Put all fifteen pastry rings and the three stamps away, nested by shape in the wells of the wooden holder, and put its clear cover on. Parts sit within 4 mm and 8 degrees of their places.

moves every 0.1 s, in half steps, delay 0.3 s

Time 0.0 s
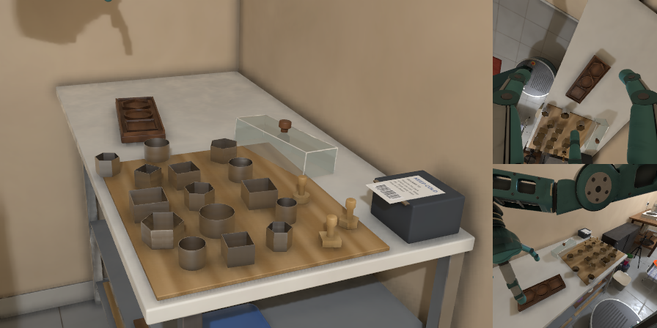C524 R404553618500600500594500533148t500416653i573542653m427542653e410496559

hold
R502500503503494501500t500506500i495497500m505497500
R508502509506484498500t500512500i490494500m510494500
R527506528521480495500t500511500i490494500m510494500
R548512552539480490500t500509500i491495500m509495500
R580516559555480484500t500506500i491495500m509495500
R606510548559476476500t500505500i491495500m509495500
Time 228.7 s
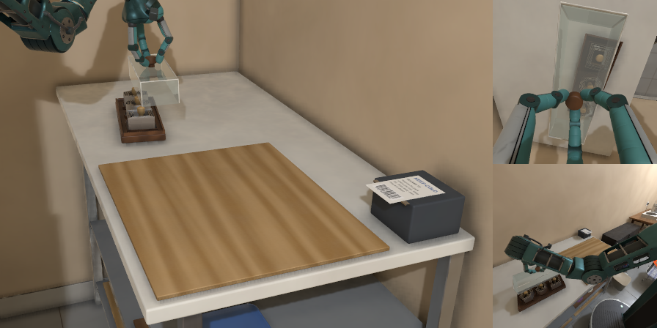C524 R439592615513599503401513505022t500481652i516509652m483510652e400563555

R500500500
hold
R499498498
hold
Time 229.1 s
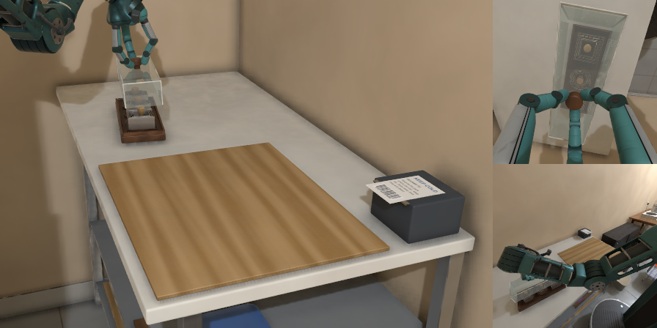C524 R432593616514599502401514507022t500481652i516509652m483510652e396563555

hold
hold
hold
hold
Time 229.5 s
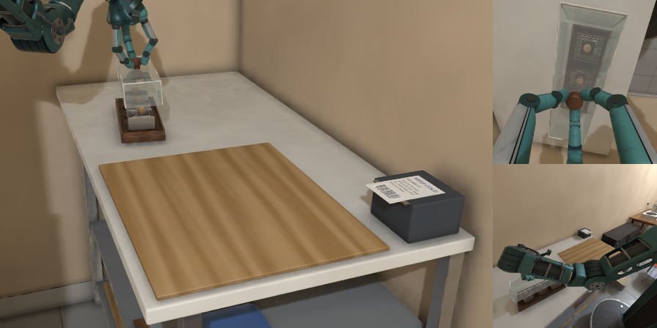C524 R432593615514599502401514507022t500481652i516509652m483510652e396563555

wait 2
R501514497499502506500
R499530496500502510500
R499538496498502508500
R499538498
R500538500
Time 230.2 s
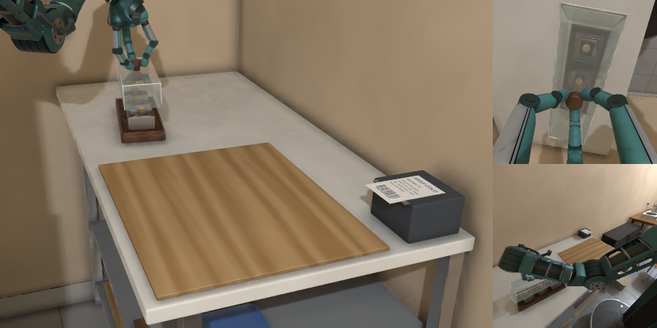C524 R432595615512599502401511508022t500481652i516509652m483510652e396563555

R500538500
R500536500
R500532500
R500520500
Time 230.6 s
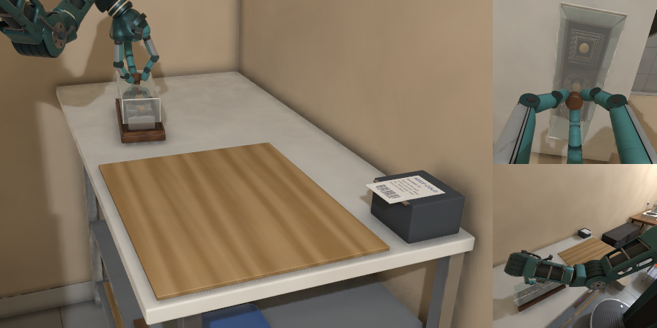C524 R432604615509600501401509508022t500481652i516509652m483510652e397565553

R499508498
hold
Ri481489489m520489488
hold
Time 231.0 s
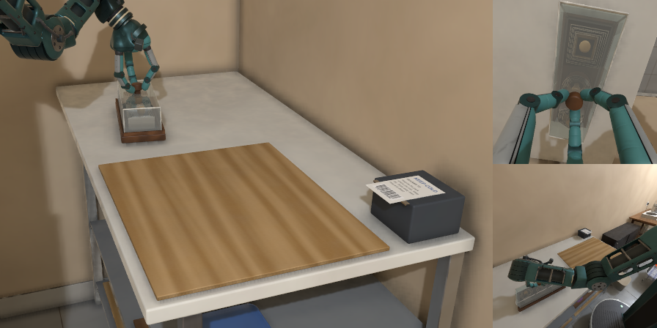C524 R432609615509600501401509508021t500481651i516509652m483510652e397566552

R502498499
R502500499t500511495i485492492m515491492
Rt500504499i495497498m505497498
Rt500499500i501500500m499500500
Rt500499500
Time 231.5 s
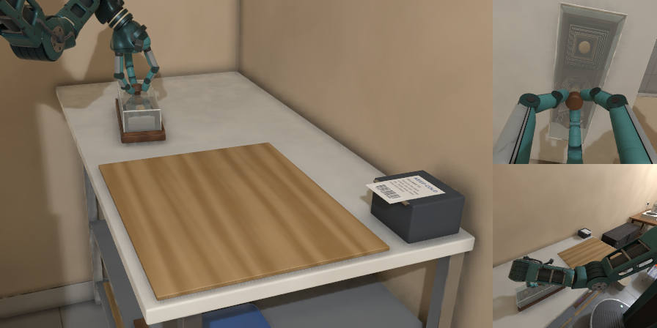C524 R432610615509600501401509508021t500481651i516509652m483510652e396567552

Rt500498500i501501500m499501500
R500498500t500498500i502501500m499501500
R500494500t500494500i506504500m495503500
R500474500t500488500i511506499m489506499
R500448500t500484500i514508500m486508500
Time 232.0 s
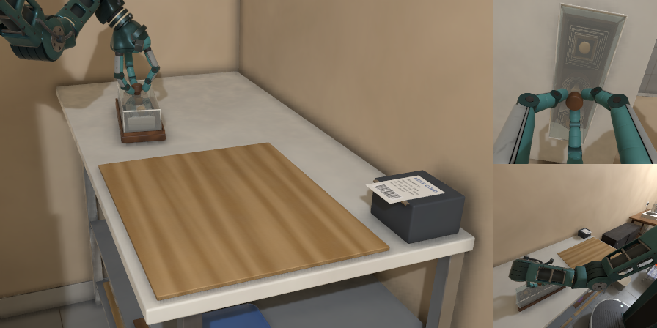C524 R432610615509600501401509508026t500479652i518510653m481511652e397567552

R500420500t500489500
R500406500t500494500
R500416500m498501500
R500438500
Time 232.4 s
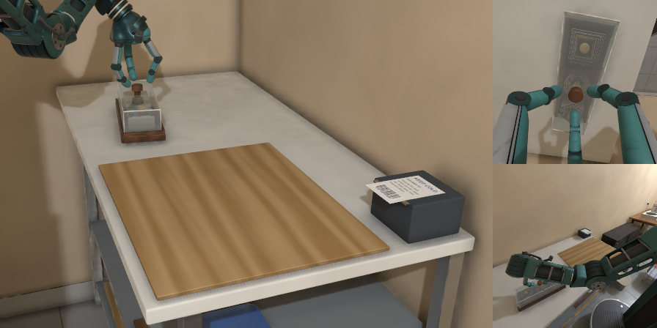C524 R432602615509600501401509508052t500465652i529517652m470517652e397566553

R500466500
R500486500
hold
hold
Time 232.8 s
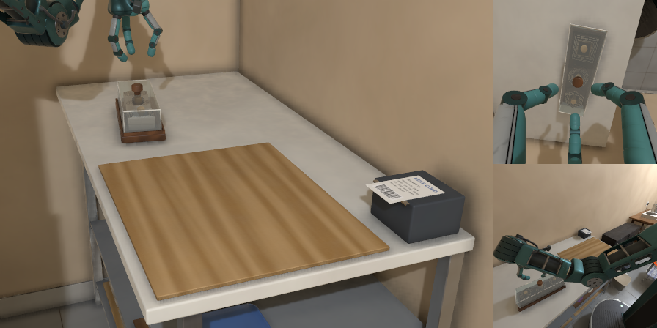C524 R432587615509600501401509508060t500462652i533519652m467519652e398560557

R500500500
hold
hold
hold
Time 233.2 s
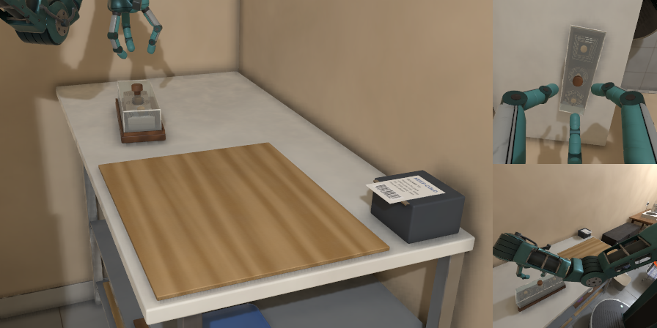C524 R432586615509600501401509508060t500462652i533519652m467519652e398560558

hold
hold
hold
hold
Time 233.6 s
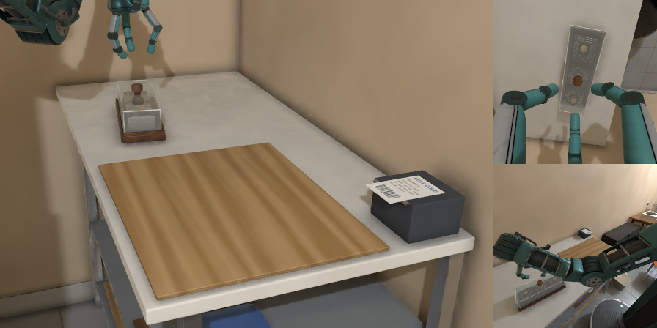C524 R432586615509600501401509508060t500462652i533519652m467519652e398560558

done
